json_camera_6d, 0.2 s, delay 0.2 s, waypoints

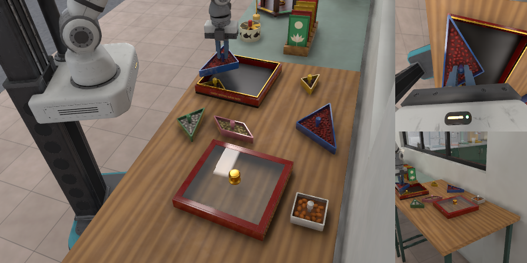R 91 -278 1260, 10 74 66, 97 8 -23, 14. Camera 741, -9 -74 -66
{"arm": {"position": [0.091, -0.278, 1.260], "rotation": [0.225, -0.664, 0.713, 0.970, 0.081, -0.231], "gripper": 0.014}}

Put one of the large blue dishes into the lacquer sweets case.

{"arm": {"position": [0.092, -0.268, 1.269], "rotation": [0.223, -0.664, 0.713, 0.970, 0.080, -0.229], "gripper": 0.000}}
